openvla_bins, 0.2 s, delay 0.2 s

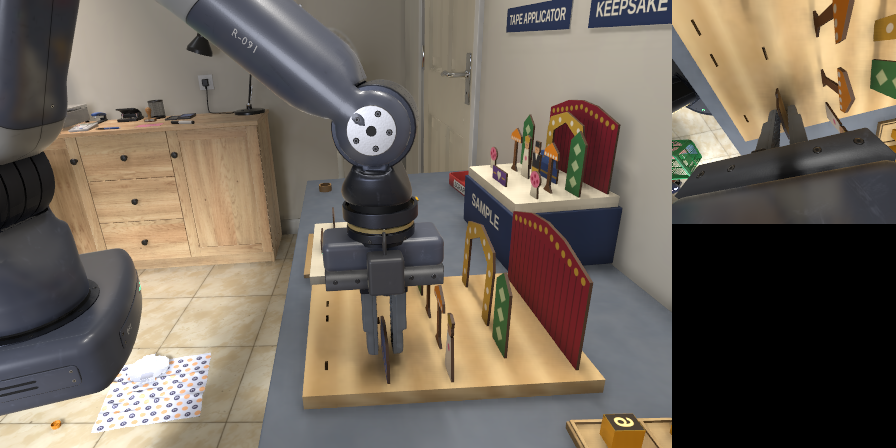R 51 121 472, 7 93 35, 100 -7 -2, 14. Base. Camera 336, -7 -93 -37

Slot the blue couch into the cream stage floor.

128 128 128 128 128 128 0 128 128 128
